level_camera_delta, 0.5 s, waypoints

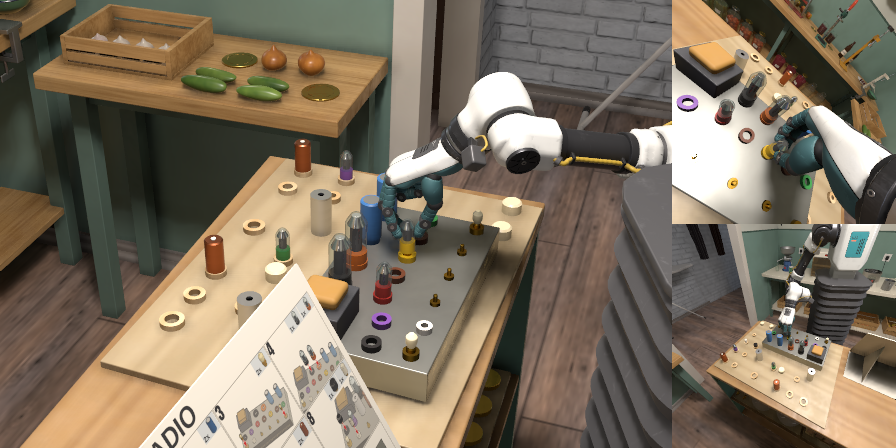R 102 769 1207, -3 100 0, -97 -3 25, 10, tips 15 35 124, 25 62 126, 6 58 125, -10 43 56, -22 41 51. Base. Camera 882, 0 53 85, 100 0 0

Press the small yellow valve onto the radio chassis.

R502519500500500499490t504528488i496482493m499489495r500500500l501500500 B500500500
